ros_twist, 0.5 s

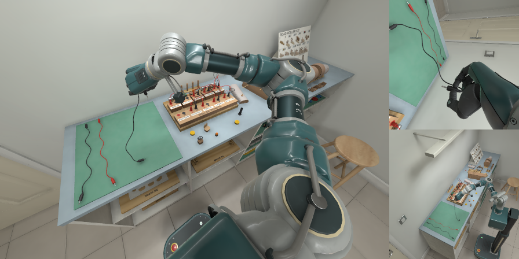R 570 -136 1102, 69 -17 -70, 17 98 -7, 1, tips 18 35 107, 19 56 108, 7 45 63, -10 43 56, -22 42 51. Base. Head -36 52. Camera 114 -48 1397, 50 -36 -79, -58 -81 0

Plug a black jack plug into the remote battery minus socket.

twist: {linear: {x: 0.036, y: -0.165, z: -0.132}, angular: {x: -0.05, y: -0.15, z: -0.50}}
gripper: {position: 0.000}
thumb: {thumb_x: 0.000, thumb_y: -0.002, thumb_z: 0.001}
index: {index_x: 0.000, index_y: 0.000, index_z: 0.000}
middle: {middle_x: 0.000, middle_y: 0.000, middle_z: 0.000}
ring: {ring_x: 0.000, ring_y: 0.000, ring_z: 0.000}
little: {little_x: 0.001, little_y: -0.002, little_z: 0.002}
cmd_vel: {linear: {x: 0.000, y: 0.000}, angular: {z: 0.000}}
head: {pan: 0.00, tilt: 0.00}
